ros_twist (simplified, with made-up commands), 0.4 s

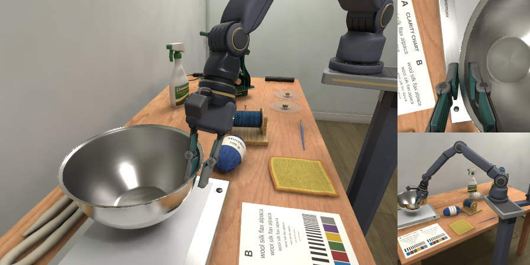R 341 528 155, 6 40 -92, 98 14 12, 13. Camera 181 828 420, 41 -78 -47, -89 -45 -2

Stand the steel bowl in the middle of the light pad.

twist: {linear: {x: -0.021, y: 0.027, z: -0.078}, angular: {x: 0.00, y: 0.01, z: 0.12}}
gripper: {position: 0.000}
